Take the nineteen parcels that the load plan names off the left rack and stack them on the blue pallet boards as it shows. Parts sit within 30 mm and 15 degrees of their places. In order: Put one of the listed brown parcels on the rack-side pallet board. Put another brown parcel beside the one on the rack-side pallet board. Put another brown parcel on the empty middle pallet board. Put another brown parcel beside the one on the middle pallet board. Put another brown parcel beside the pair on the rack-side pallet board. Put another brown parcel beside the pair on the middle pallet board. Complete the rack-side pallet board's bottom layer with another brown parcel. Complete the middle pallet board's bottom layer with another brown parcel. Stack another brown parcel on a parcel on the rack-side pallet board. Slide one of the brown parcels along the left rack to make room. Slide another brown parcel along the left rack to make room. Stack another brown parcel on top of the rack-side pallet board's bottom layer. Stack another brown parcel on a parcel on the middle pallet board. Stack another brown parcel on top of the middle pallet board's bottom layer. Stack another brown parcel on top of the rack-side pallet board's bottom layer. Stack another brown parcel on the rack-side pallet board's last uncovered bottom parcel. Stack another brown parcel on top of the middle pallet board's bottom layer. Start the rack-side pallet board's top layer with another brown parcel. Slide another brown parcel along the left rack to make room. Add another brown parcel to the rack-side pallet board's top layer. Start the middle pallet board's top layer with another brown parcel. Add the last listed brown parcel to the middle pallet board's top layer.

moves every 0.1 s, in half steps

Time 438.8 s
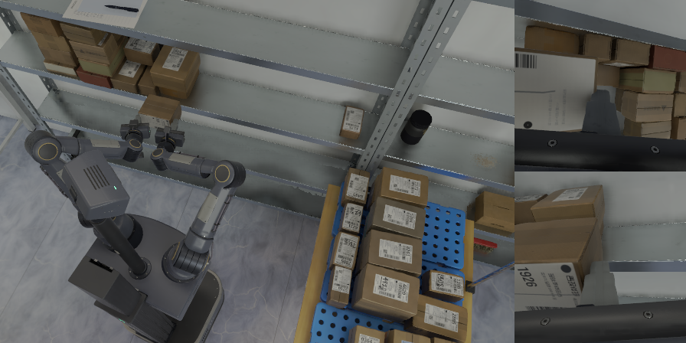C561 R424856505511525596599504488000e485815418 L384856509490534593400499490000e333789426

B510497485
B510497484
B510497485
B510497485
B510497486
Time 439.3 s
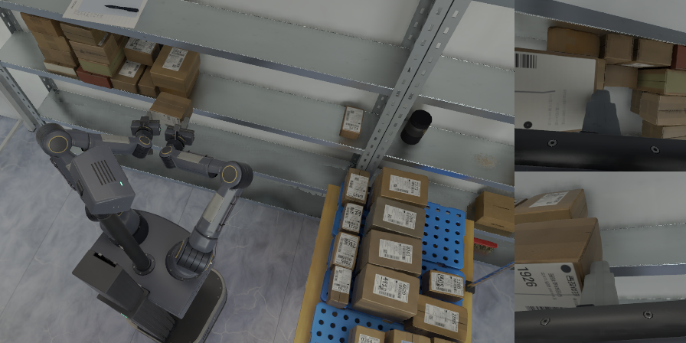C561 R436856507517525595598504482000e491815417 L396856514496534594400499496000e340789434

B509497487
B508498488
B506498491
B505499493
B503499495
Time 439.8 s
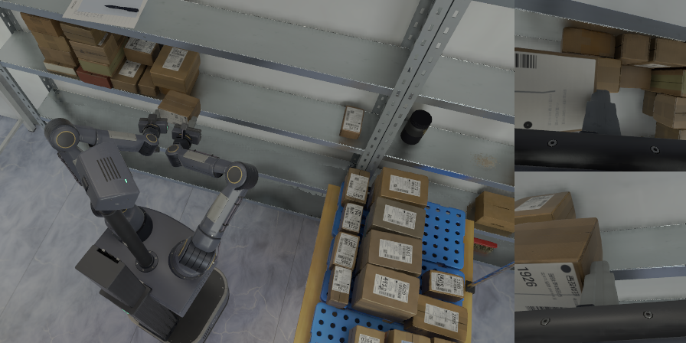C561 R443856508520525595598504478000e495815416 L404856516499534594400499500000e346789439

hold
B501499499
B502499498
B503499495
B505499492
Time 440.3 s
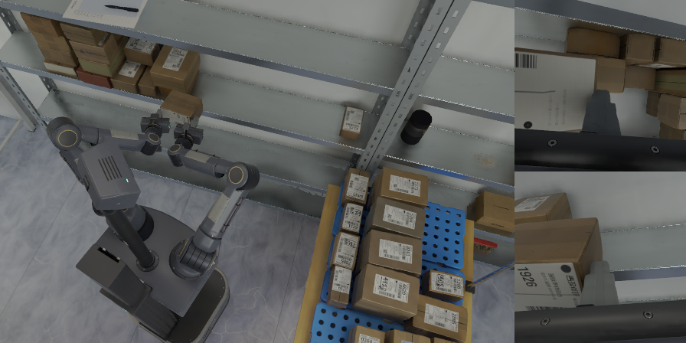C561 R445856508521525595597504478000e497815416 L406856517500534594400499501000e347789440

B507498490
B508498488
B509498487
B509497486
B510497485
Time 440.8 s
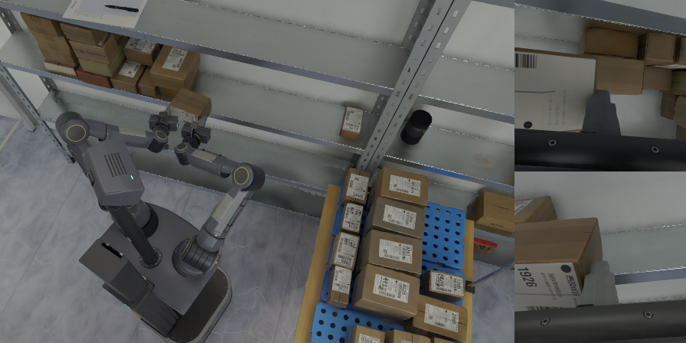C561 R455856510525525594596504473000e501815415 L416856520505534594400499505000e353789445

B510497485
B511497485
B510497485
B510497485
B508497487
